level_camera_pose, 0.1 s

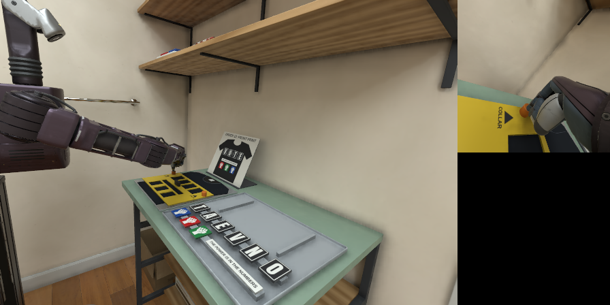R -269 343 1099, -13 94 32, -11 -34 93, 0, tips 18 36 68, 15 39 104, 5 37 63, -8 34 55, -19 32 50. Camera 1186, 1 21 98, 100 -6 0
R433586525487594532489466593000t500500500i500500500m500500500r500500500l500500500

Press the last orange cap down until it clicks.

R433585525487594531489467594000i499501500l500500501
